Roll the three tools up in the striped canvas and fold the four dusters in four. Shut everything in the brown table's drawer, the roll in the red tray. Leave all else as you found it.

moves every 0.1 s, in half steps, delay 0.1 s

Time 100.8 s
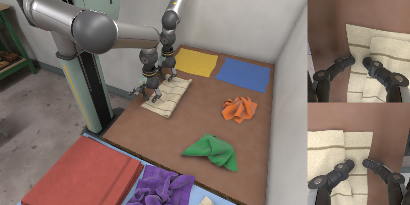C544 R492653412500600500411500546012t500484645i523603629m500514646r477598633e461546355 L513654452500600500589500454011t500515645i523401632m500487646r477397629e540544509

Rt500504500 Lt500496501
Rt500504500m500496500 Lt500496501m500504501
Rt500504500m500496500 Lt500496500
Rt500504500 L497504503t500495500m500504500
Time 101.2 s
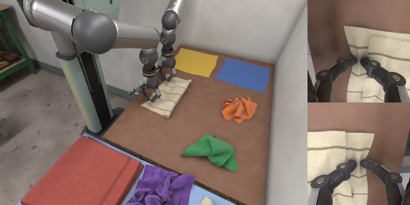C544 R492653412500600500411500546004t500488645i523603629m500510646r477598633e461546355 L513654452500600500589499454003t500512645i523401632m500491647r477397629e540544509

R498504501t500504500m500496500 Lt500495500m500505500
Rt500504500m500496500 Lt500497500m500505500
Rt500504500 L497502503t500500499m500506500
Rt500499500m500495500 Lt500493497i500497498m500509496r500501501
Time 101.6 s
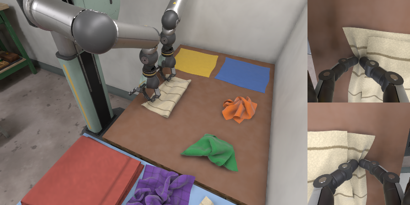C544 R492653412500600500411500546000t500490645i523603629m500507647r477598633e461546355 L512653452500600500589499454000t500510646i523401632m500493648r477397629e540544509

R496502501t500505498i500499501m500493497r500504497 L499504502t500486494i500501500m500518491r500506505
Rt500511495i500495505m500484492r500501499 Lt500480491i500504503m500525485
Rt500517492i500494505m500477487r500497502 Li500506505r500506505
Rt500518492i500494505m500477487r500493505 Li500506505r500506505
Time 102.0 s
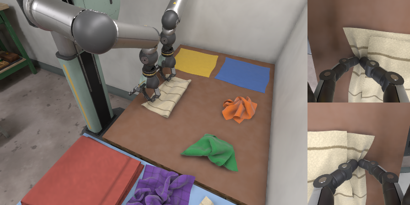C544 R492653412500600500411500546000t500490645i523601631m500506647r477600632e461546355 L512653452500600500589500454000t500510645i523402633m500494647r477402633e540544509

R498504501i500494505r500494505 Li500506505r500506505
Rt500517492i500494505r500493505 Li500507505r500507505
R496502501i500493505r500493504 L499502502r500506504
Rr500493504 Li500503502
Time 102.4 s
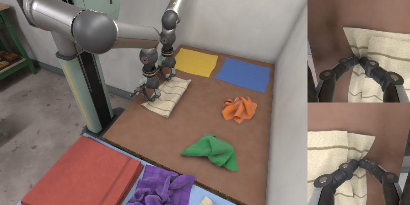C544 R492653412500600500411500546000t500491645i523594637m500506646r477592638e461546355 L512653452500600500589500454000t500510645i523409639m500494647r477409639e540544509

Rr500493504 Li500502501r500504502
Ri500496502r500493504 Li500502501r500504502
R498504501i500495503r500493504 L499504502i500502501r500504502
Ri500495503r500494503 Li500503502r500505502
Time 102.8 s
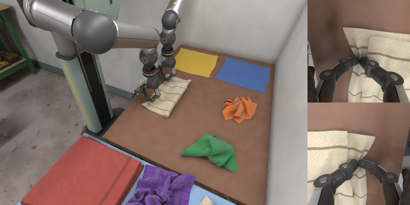C544 R492653412500600500411500546000t500491645i523588640m500506646r477584642e461546355 L512653452500600500589500454000t500510645i523413641m500494647r477414642e540544509

Ri500495503 Li500504502m500525486r500505502
Rr500497501 Lr500505502
Li500501501r500504502
Li500502501
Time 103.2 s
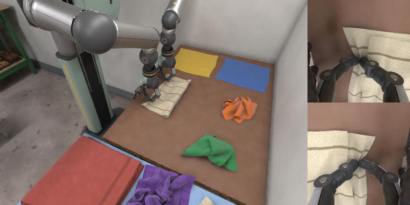C544 R492653412500600500411500546000t500491645i523583643m500506646r477578645e461546355 L512653452500600500589500454000t500510645i523417643m500494647r477420644e540544509

Li500501501
Li500498499
R496502501 L499502502i500499499
R498500501 L499500502i500497498
R498496501 L499496502i500497498
R498490501 L499490502i500501500
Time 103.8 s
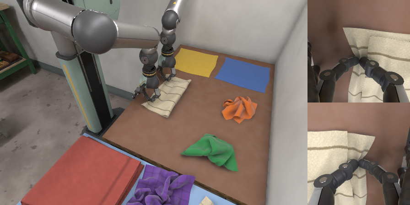C544 R492653412500600500411500546000t500491645i523582644m500506646r477578645e461546355 L512653452500600500589500454000t500510646i523416643m500494647r477422645e540544509

R500486500 L498486501i500502501
R500484500 L498484501
R498484501 L498486501i500503501
R500486500 L500486500i500502501
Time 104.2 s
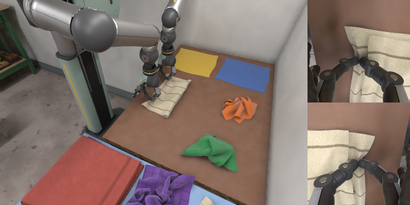C544 R492650411500600500411500546000t500491645i523582644m500506646r477578645e461544355 L513651452500600500589500454000t500510646i523416643m500494647r477422645e540542509

R500486500 L500486500i500502501
R500490500 L498488501502502501500i500503501
R498494501 Li500502501
R498496501 L498498501500500500500i500502501
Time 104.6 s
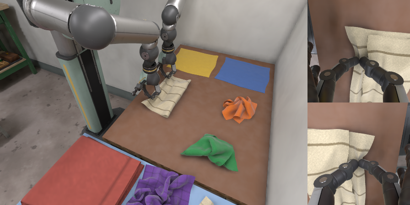C544 R492648411500600500411500546000t500491645i523582644m500506646r477578645e460543355 L513648452500600501589501454000t500510646i523419644m500494647r477422645e540540510

L499498502i500502501
L499498502
Li500501500
Li500501500
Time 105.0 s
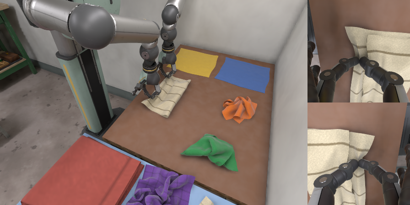C544 R492647411500600500411500546000t500491645i523582644m500506646r477578645e460542355 L513648452500600501589501454000t500510646i523423645m500494647r477422645e540540510

hold
hold
hold
hold
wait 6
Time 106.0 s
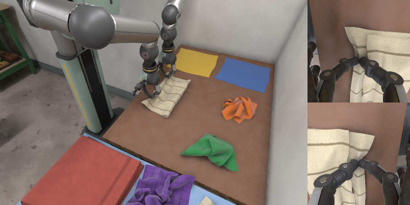C544 R492647411500600500411500546000t500491645i523582644m500506646r477578645e460542355 L513648452499600501589501454000t500510646i523423645m500494647r477422645e540540510

hold
hold
hold
hold
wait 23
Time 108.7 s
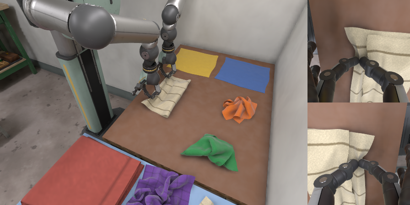C544 R492647411500600500411500546000t500491645i523582644m500506646r477578645e460542355 L513648452499600501589501454000t500510646i523423645m500494647r477422645e540540510

hold
hold
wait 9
R502494499 L500496500
R503490497 L502490499
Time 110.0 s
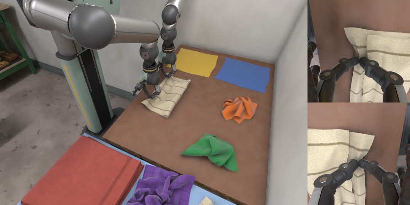C544 R492647411500600500411500546000t500491645i523582644m500506646r477578645e460542355 L513648452499600501589501454000t500510646i523423645m500494647r477422645e540540510

R505486497 L503486497
R509482496 L505482497
R511480493 L509482496
R511482493 L509482496
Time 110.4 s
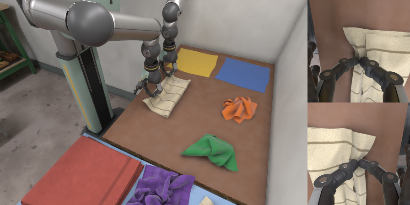C544 R494644410500600500411500546000t500491645i523582644m500506646r477578645e460541354 L514645451500600501589501454000t500510646i523423645m500493647r477422645e540539510

R513484493 L511482493
R513484493 L511482493
R513484493 L511484495
R514484492 L513486495
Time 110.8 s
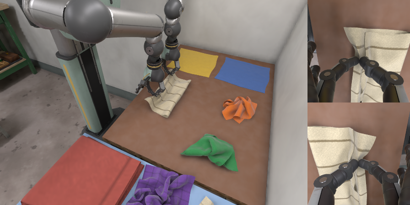C544 R497641409500600500411500546000t500491645i523582644m500506646r477578645e459538354 L517642450499600501589501454000t500510646i523423645m500493647r477422645e539536511

R516486492 L514486492
R514488492 L514488492
R514488492 L516488492
R514488492 L516488492
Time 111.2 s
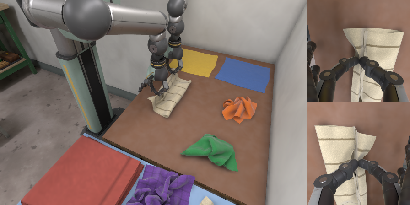C544 R501638407500600500411500546000t500491645i523582644m500506646r477578645e459537354 L520639448499600501589501454000t500510646i523423645m500493647r477422645e539535511

R514486492 L514486492
R515484494 L513484493
R513484495 L513484493
R513484493 L513484493
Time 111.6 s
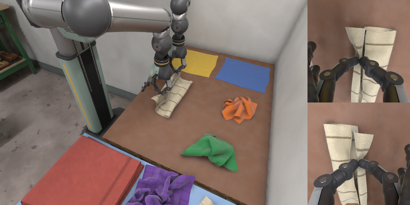C544 R505635405500600500411500546000t500491645i523582644m500506646r477578645e459535355 L524636446499600501589501454000t500510646i523423645m500493647r477422645e539533511

R513482493 L513482493
R511484493 L511482495
R507486496 L509486496
R504488499 L506490498
